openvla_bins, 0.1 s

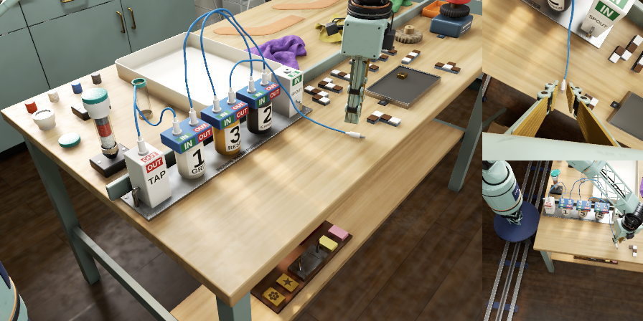R 275 -121 1054, 3 79 61, 38 -57 73, 23. Camera 641, -5 -79 -61

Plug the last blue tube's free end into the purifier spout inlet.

129 129 128 128 128 128 33
